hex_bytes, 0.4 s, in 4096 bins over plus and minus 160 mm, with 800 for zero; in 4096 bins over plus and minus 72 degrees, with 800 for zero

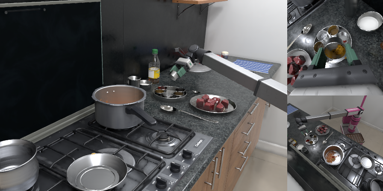R 208 500 1602, -63 60 -49, -54 10 83, 55. Camera 622, 1 38 93, 100 -3 0

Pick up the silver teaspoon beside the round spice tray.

83E7F484C6C5578B51783
